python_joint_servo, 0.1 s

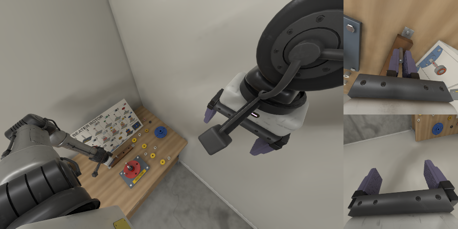R joints 133 14 -100 103 -49 83 -97, 379 27 742, 0 0 -100, 0 100 0, 94. L joints -22 72 -60 94 20 -22 77, 56 505 59, 0 0 -100, -26 96 0, 12. Torso joints 703. Base. Camera 213 47 960, 41 37 -83, 67 -74 0
right.servo_j([2.327, 0.239, -1.747, 1.792, -0.847, 1.456, -1.700])
right.gripper.move(0.094)
left.servo_j([-0.376, 1.261, -1.046, 1.638, 0.357, -0.375, 1.350])
left.gripper.move(0.012)
torso.move(0.703)
base.move(0.000, 0.000, 0.000)

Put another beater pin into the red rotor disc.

left.gripper.move(0.006)
